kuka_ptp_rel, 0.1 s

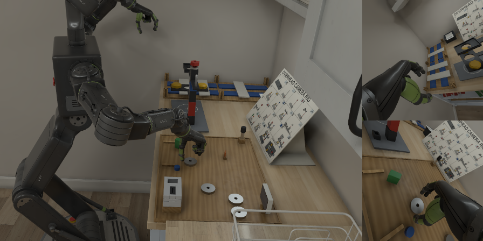R joints 97 84 -116 126 59 -41 33, 404 -303 927, 0 0 -100, 93 37 0, 62, tips 15 9 124, 24 85 126, 7 86 125, -10 40 66, -21 40 59. L joints 109 86 -60 122 87 -95 38, 372 377 1247, 17 2 -99, -98 -8 -17, 60, tips 15 -10 124, 24 -84 126, 6 -85 126, -10 -40 66, -21 -39 59. Torso joints 450. Base. Camera 5 -1378 1667, 28 84 -46, 96 -28 5

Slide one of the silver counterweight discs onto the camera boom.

R: PTP_REL {A1 -0.30, A2 -0.19, A3 -0.09, A4 -0.19, A5 -0.38, A6 0.30, A7 0.26}
R: GRIP(61.8)
L: GRIP(59.4)
